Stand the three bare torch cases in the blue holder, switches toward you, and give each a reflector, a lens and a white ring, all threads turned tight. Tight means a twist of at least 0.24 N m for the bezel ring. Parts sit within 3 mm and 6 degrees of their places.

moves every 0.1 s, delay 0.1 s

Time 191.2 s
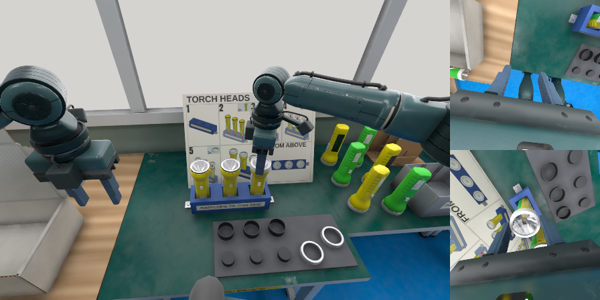C540 R523600349500600500476500403054e586547308 L439588311501600500600499507052e377539270 E496540

R500500500500505500500
R500500500500503500500
R500500500500502500500
hold
hold
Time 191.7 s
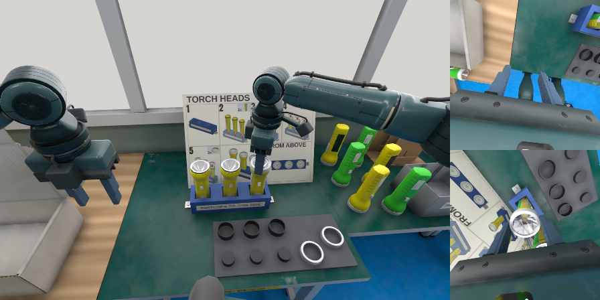C540 R523600349500600500471500404053e586547308 L439588311501600500600499507052e377539270 E496540

R500500500500503500504
R500500500500505500500
R500500500500505500500
hold
hold
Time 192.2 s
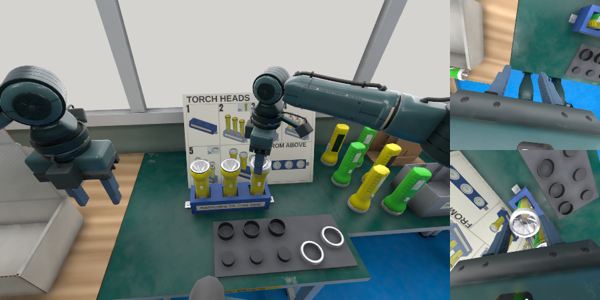C540 R523600349500600500467500406053e586547308 L439588311501600500600499507052e377539270 E496540

hold
hold
R500500500500501500511
hold
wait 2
R501494499
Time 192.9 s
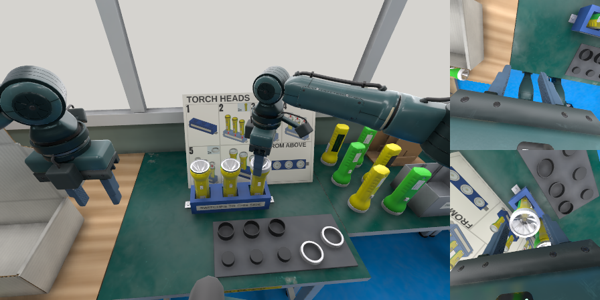C540 R523600349500600500466500406064e586547308 L439588311501600500600499507052e377539270 E496540

R503482496
R512479485500491500500
R524488469500473500500
R531499459500460500500e541499477
R533508457499457500500e541502473
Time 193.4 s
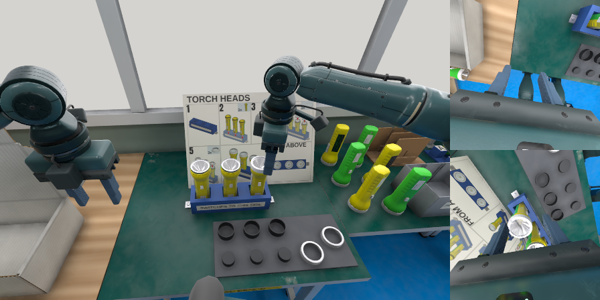C540 R529594342500600500484500401064e594545304 L439588311501600500600499507052e377539270 E496540

R531519459499456500500e537505472
R527530464499456500500
R524537468499457500500
R523541470499457500500
R521544471499456500500
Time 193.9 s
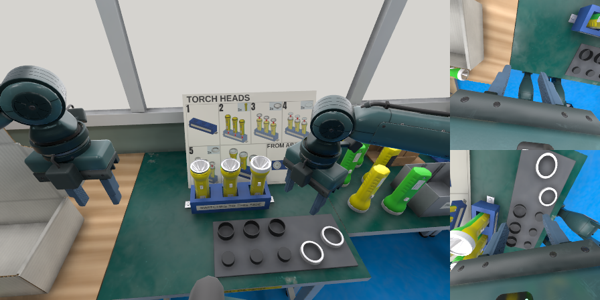C540 R545606321500600501562501422064e613549289 L439588311501600500600499507052e377539270 E496540

R519545474500456500500
R515541481500457500500e509508485
R509532488500457500500e504503493
R505521493500466500500e501503497
R502509497500484500500
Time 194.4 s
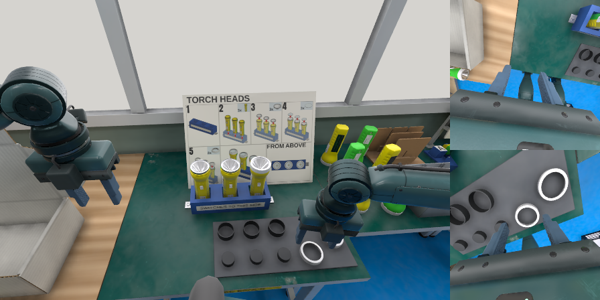C540 R553629309500600500600500493064e620555279 L439588311501600500600499507052e377539270 E496540

hold
hold
R500506501
R500514500
R500517500
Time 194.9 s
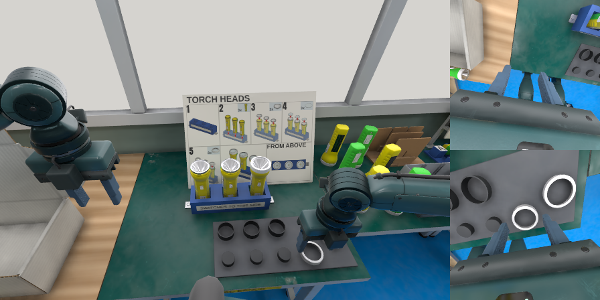C540 R554633309500600500600500507064e620557279 L439588311501600500600499507052e377539270 E496540

R500514500
R500508500
hold
hold
R500500499500500500494
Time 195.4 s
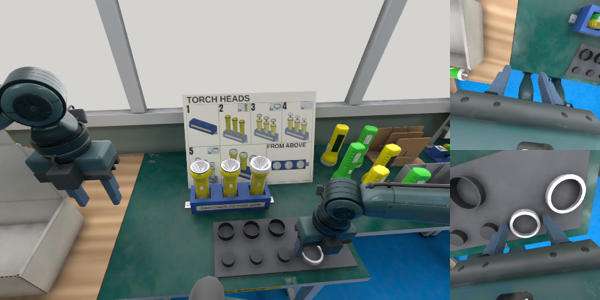C540 R554638309500600500600500507064e619558280 L439588311501600500600499507052e377539270 E496540

hold
R500500500500500500494
hold
R500500500500500500494
hold
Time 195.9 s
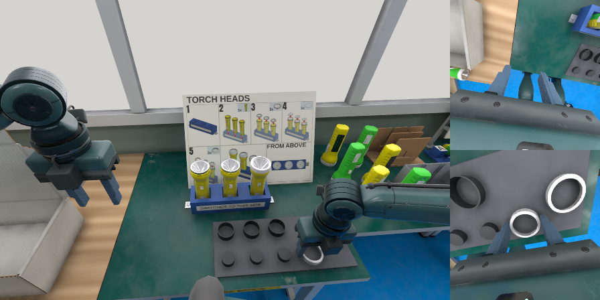C540 R554638309500600500600500507055e619558280 L439588311501600500600499507052e377539270 E496540

R500498500500499500494
R499487501500493501500
R498475502501485501500
R493465506502479502500
R486459512502477503500
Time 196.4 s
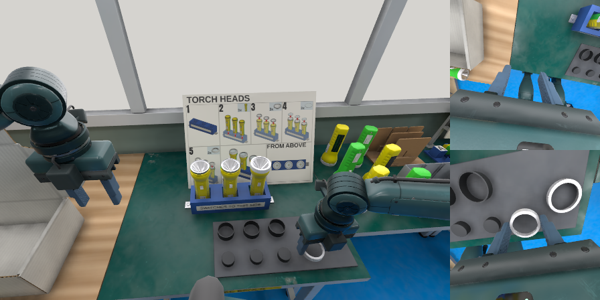C540 R554632309499600501598501519054e620556279 L439588311501600500600499507052e377539270 E496540

R479459517502477503500
R474460520502478502500
R473462522502479502500e483486523
R472462523502479503500e481483523
R472462523503478503500
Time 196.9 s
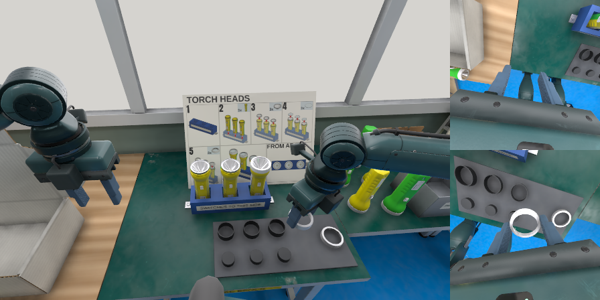C540 R542610318493600503581504558054e615549287 L439588311500600500600499507052e377539270 E496540

R472464523503478502500
R469470525503477502500
R466479526502475503500
R464489528502474503500
R464497529503474503500
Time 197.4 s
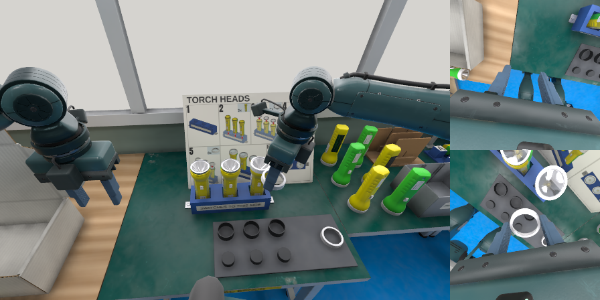C540 R523592333486599502543504590054e598543302 L439588311500600500600500507052e377539270 E496540

R465501528504475504500
R466502527504476504500
R472503522503480503500
R480502516502485501500e478499509
R490501509501492501500
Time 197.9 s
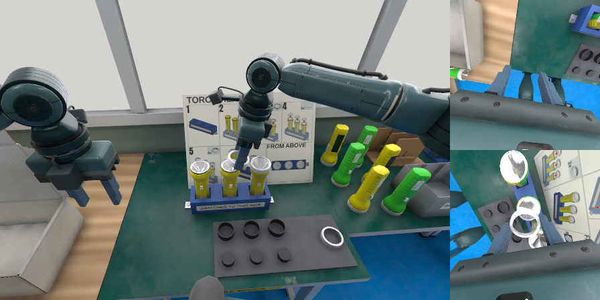C540 R507592346480598499504501600054e583545309 L439588311500600500600500507052e377539270 E496540

hold
R500501500
hold
hold
hold
R500510499
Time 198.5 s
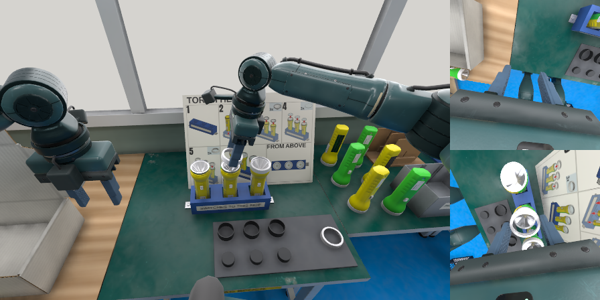C540 R504592348479598499497500600054e580544310 L439588311501600500600499507052e377539270 E496540

R499518499
R497514500
R496505500501500499500
R497502499501500498500
R499502500500500496500
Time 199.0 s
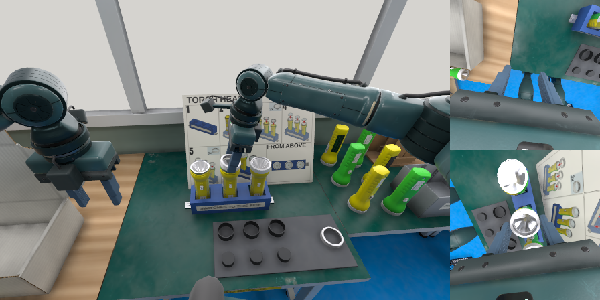C540 R503598348480598500497500600054e579547311 L439588311501600500600499507052e377539270 E496540

R501502501500500492500
R501502500501500489500
R502502499501500491500
R503501500
R503500501500500503500
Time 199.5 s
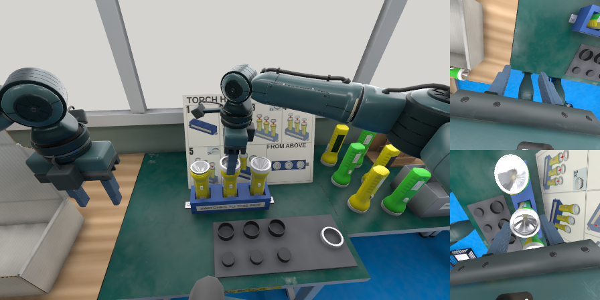C540 R503599348494600500497500600054e573545312 L439588311501600500600499507052e377539270 E496540

R501501500499500506500
R498501500499500505500
R495501500
R496502500500500499500
R499502499500500497500
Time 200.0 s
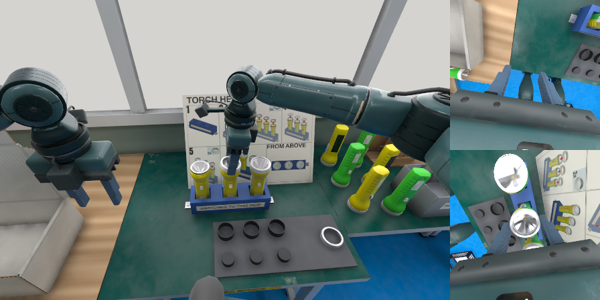C540 R503599348487599499497500600054e575546312 L439588311501600500600499507052e377539270 E496540

R501502500501500493500
R501503500501500490500
R500502500500500492500
hold
hold
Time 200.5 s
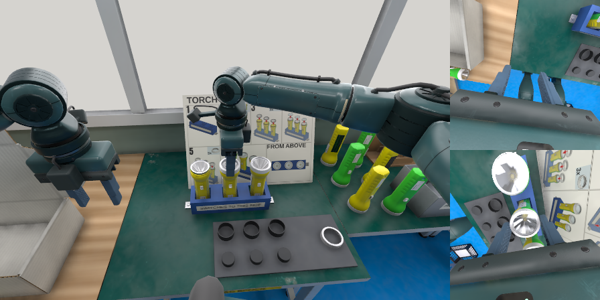C540 R503600348500600500497500600054e570545313 L439588311501600500600499507052e377539270 E496540

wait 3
R500502500
hold
hold
R500502500500521500500e501497500
R500502500500541500500
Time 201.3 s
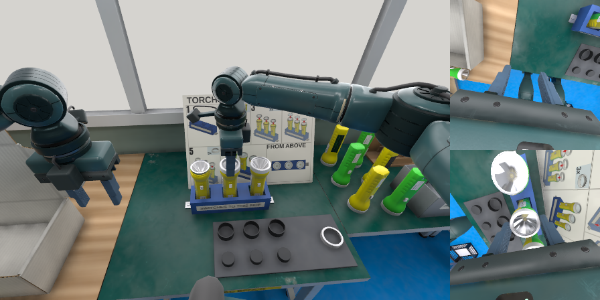C540 R503600348500600500501500600054e570544313 L439588311501600500600499507052e377539270 E496540

R500502500500548500500
R500502500500549500500e501500500
R500502500500549500500
R500502500500549500500
R500502499500550500500e501500500
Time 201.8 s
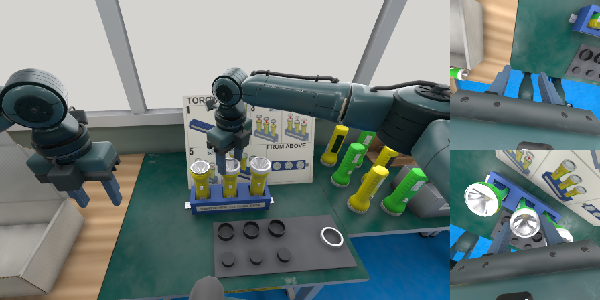C540 R503600348500600500573500568054e570544313 L439589311501600500600499507052e377539270 E496540

R500502499500549500500
R500502500500549501500
R500502500500549501500e500499500 Le500501500
R499502500500549501500
R499502500500549500500
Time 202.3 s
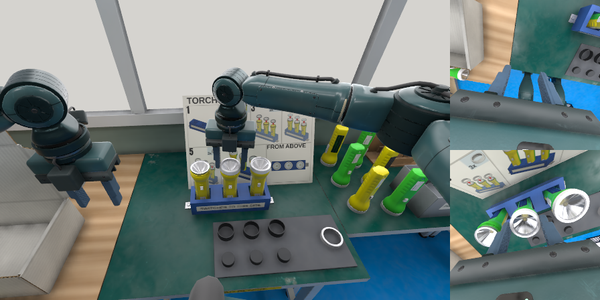C540 R503600348500600500598500481054e570544313 L439589311501600500600499507052e377539270 E496540

R499502500500549500500
R499502500500549501500e501499500 Le500501500
R499502500500549501500
R499502500500549501500
R499502500500549500500
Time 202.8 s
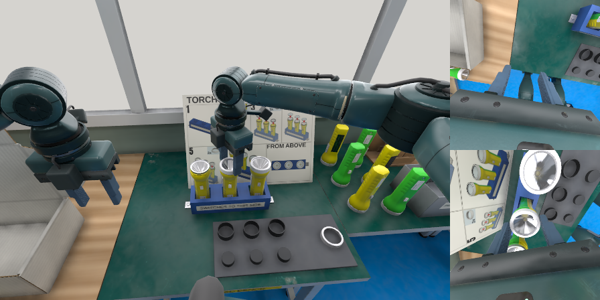C540 R503600348500600500544500410054e569543313 L439588311501600500600499507052e377539270 E496540

R500502500500546500500e499497500
R500502500500529500500
hold
hold
R500502500500500500500
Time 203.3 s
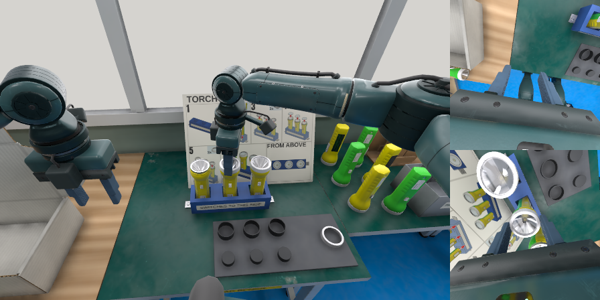C540 R503600348500600500483500402054e570542313 L439588311501600500600499507052e377539270 E496540

hold
R500502500500500500510
R500502500500500500507
hold
hold
R500500500500496500500
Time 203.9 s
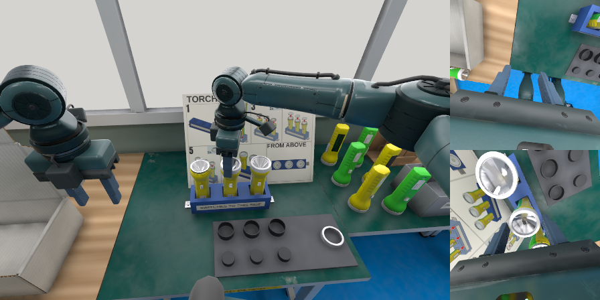C540 R503600348500600500483500402061e570542313 L439588311501600500600499507052e377539270 E496540

R500500500500477500500
R500500500500457500500
R500500500500448500500
R500500500500446500500e500498500
R500500500500446500500
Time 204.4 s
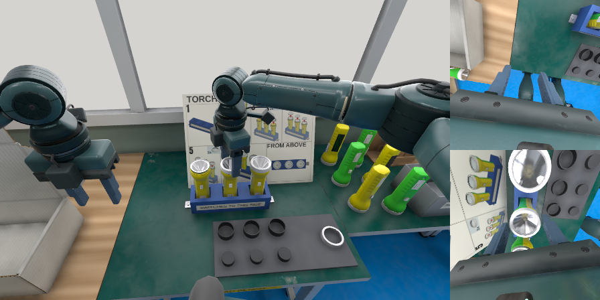C540 R503600348500600500546500411061e570543313 L439588311501600500600499507052e377539270 E496540

R500499500500446500500
R500500500499445500500
R500500500499446499500
R500500500500446500500e499499500
R499500500500446500500
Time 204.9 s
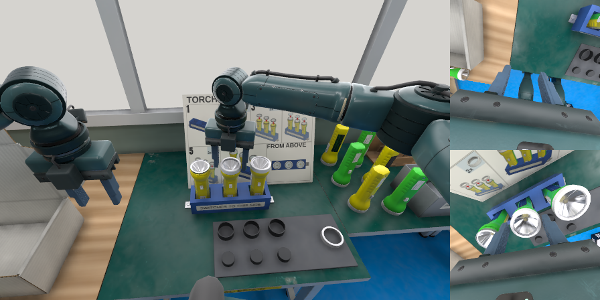C540 R503601348500600500600500505061e570544313 L439588311501600500600499507052e377539270 E496540

R500500500500446500500
R500501500500446500500e500500501
R500500500500446500500
R500500500500445500500
R500500500500445500500e500500501
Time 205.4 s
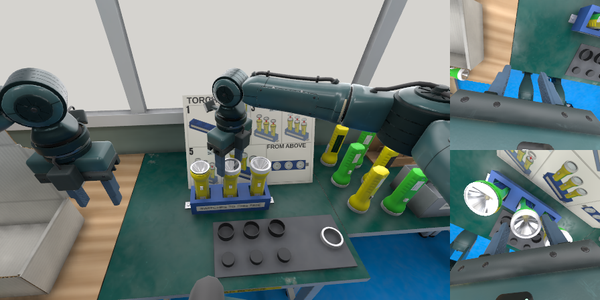C540 R503601348500600500556500583061e570544313 L439589311501600500600499507052e377539270 E496540

R500500500500446500500
R500500500500446499500
R500500500500446499500e500500500
R500500500500446500500
R500500500500446500500e500499501
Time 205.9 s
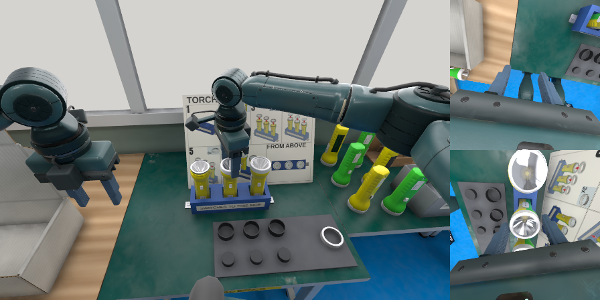C540 R503601348500600500448500586061e570544313 L439588311501600500600499507052e377539270 E496540

R500500500499446500500
R500499500500445500500
R500500500500445500500e500499501
R500500500500446500500
R499500500500446500500
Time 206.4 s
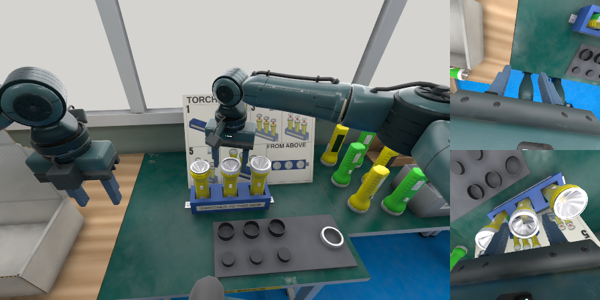C540 R503600348500600500400500499061e570544313 L439588311501600500600499507052e377539270 E496540

R500501500500446500500e501500500
R500500500500446500500
R500499500500450500500
R500500500500469500500
R500500500500489500500
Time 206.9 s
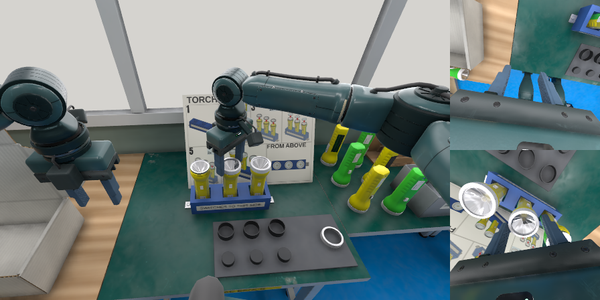C540 R503601348500600500438500422061e570545313 L439588311501600500600499507052e377539270 E496540

hold
hold
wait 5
R500500501500500500494
hold
R500500500500500500494
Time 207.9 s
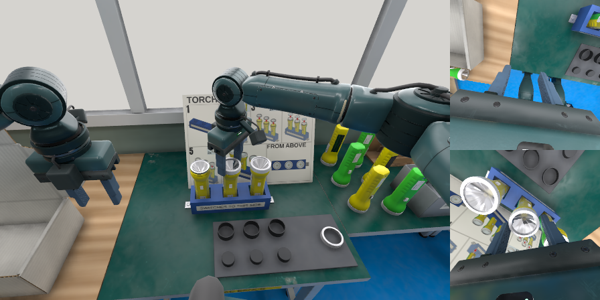C540 R503600348500600500439500421055e570545313 L439588311501600500600499507052e377539270 E496540

R500500499500500500494
hold
R500500500500500500494
R500500500500512500500
R500500500500533500500e500497501
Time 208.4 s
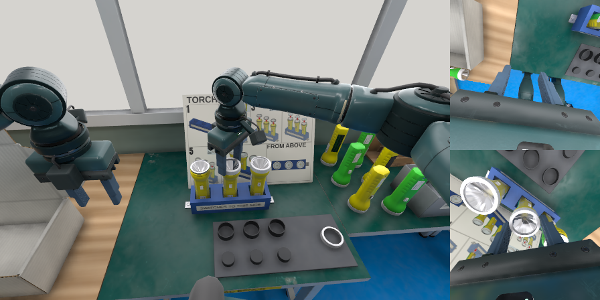C540 R503600348500600500433500426054e570545313 L439588311501600500600499507052e377539270 E496540

R500500500500547500500
R500500500500551500500
R500500499500551500500e500499501
R500500499500551500500
R500500500500551501500
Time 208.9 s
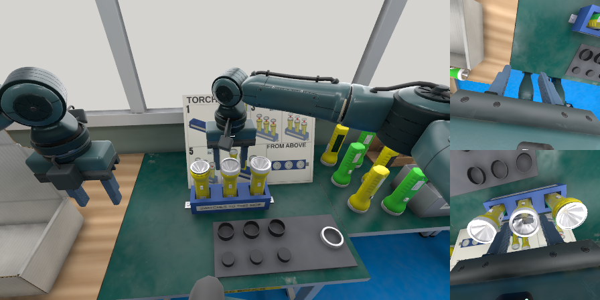C540 R503601348500600501400500501054e570544313 L439588311501600500600499507052e377539270 E496540

R500500500500551501500e500500501
R499500500500551501500
R499500500500551500500e499499501
R499500500500552500500
R500500500500551501500
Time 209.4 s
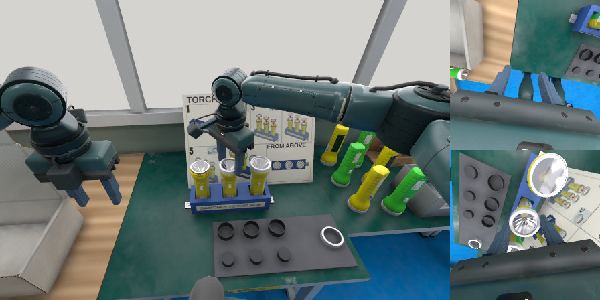C540 R503601348501600500444500583054e569544313 L439588311501600500600499507052e377539270 E496540

R500500500501551501500e502499500
R500500500501551500500
R499500500500551500500
R499500500500551500500e500498501
R500500500500552501500
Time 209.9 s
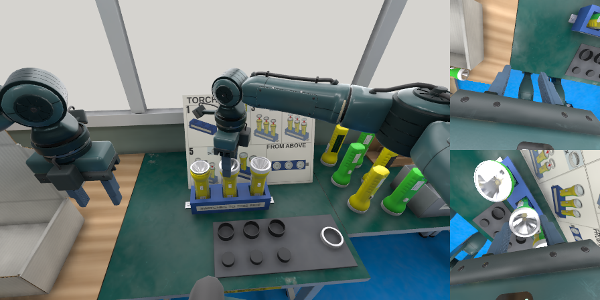C540 R503601348501600500546500589054e569544313 L439588311501600500600499507052e377539270 E496540

R500500500500552501500
R500500500500551500500e500499501
R500500500500551500500
R500500500500551500500
R500500500500552501500e500498500 Le500501500
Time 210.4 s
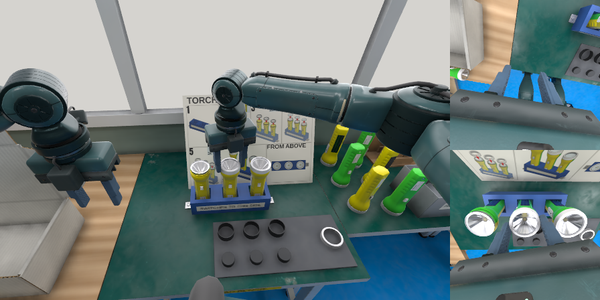C540 R503601348501600500599499511054e570545313 L439589311501600500600499507052e377539270 E496540

R500500500500552501500
R500500500500551500500
R499500500500552500500
R500500500501552500500e501499499
R500500500501552500500
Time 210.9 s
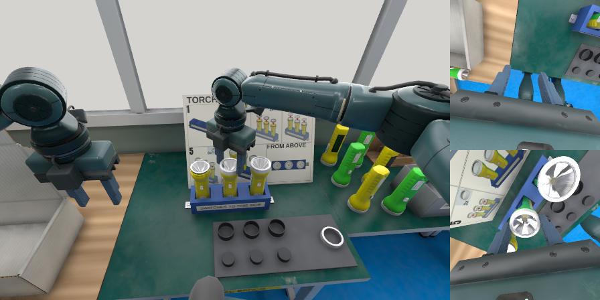C540 R503601348500600500571500430054e569544313 L439588311501600500600499507052e377539270 E496540

R500500501500552500500
R500500501500541501500e500499500
R500500500501520500500
R501500500500506500494
hold
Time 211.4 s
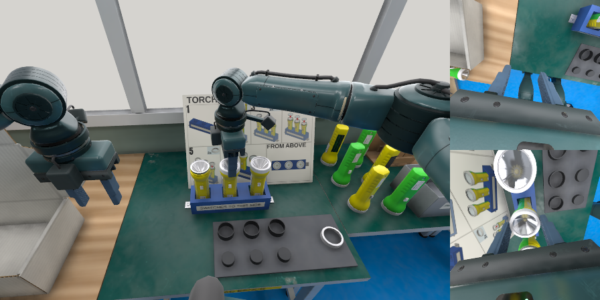C540 R503601348500600500515500401054e570543313 L439588311501600500600499507052e377539270 E496540

R500500500500501500500
hold
hold
R500500500500501500510
hold
hold
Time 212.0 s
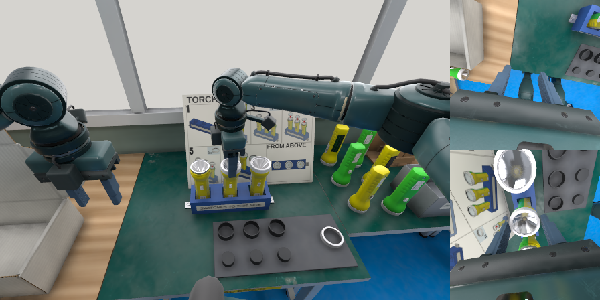C540 R503601348500600500514500401062e570543313 L439588311501600500600499507052e377539270 E496540

hold
R502494500
R505482498
R516479493500495500500
R534488485500485500500
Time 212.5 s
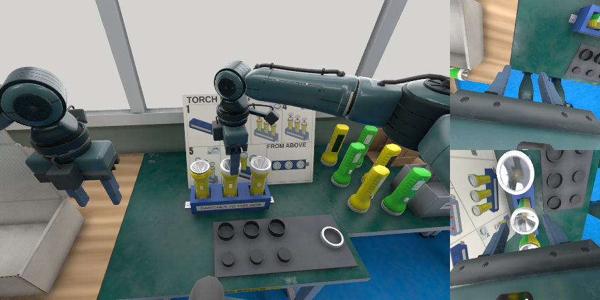C540 R505596347500600500515500401064e571542313 L439588311501600500600499507052e377539270 E496540

R547497480499477500500e548497485
R551499479499475500500e551499480
R550500478499475500500e550501476
R550500478499475500500e548501472
R550504479500475500500e545503469
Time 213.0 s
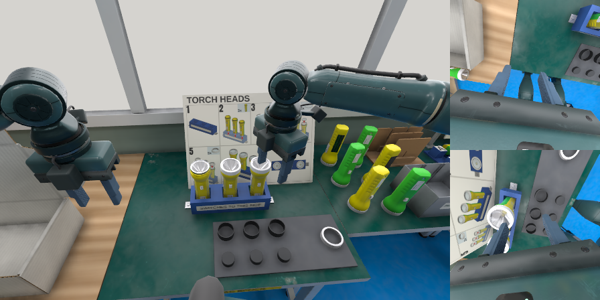C540 R533594335500600500558501419064e600540300 L439588311501600500600499507052e377539270 E496540

R548512480500476500500e541506467
R544522481499475499500
R539532482499475499500
R536538484499476500500
R535540485500476500500
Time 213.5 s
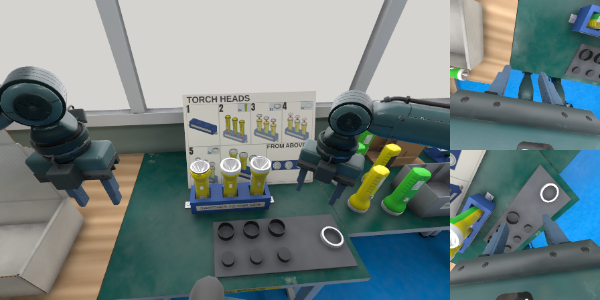C540 R555605326500600500587500450064e616544286 L439588311501600500600499507052e377539270 E496540

R532540487500476500500
R528543488500475499500
R522540490500475499500
R515531493500475500500
R508519497500481500500
